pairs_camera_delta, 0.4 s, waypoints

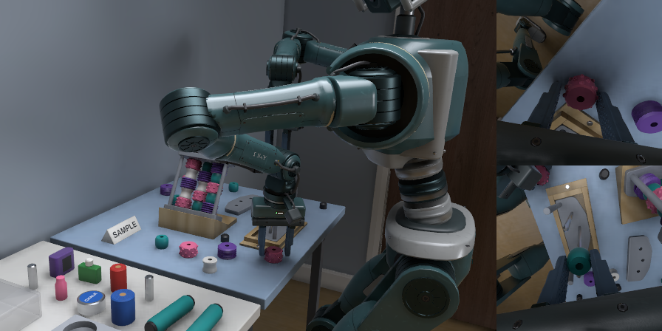R 68 -22 1203, -5 96 27, -90 -16 41, 28. L 59 187 1112, -5 91 40, -100 -2 -8, 46. Base. Camera 510, 4 -96 -28

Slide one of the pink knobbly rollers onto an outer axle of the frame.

R: position x=+0 y=+20 z=+6 grip=-13 | L: position x=+0 y=+1 z=+0 rotation rx=+0.1 ry=-0.1 rz=+0.1 grip=-19 | base forward=+0 left=+0 turn_left=+0.0
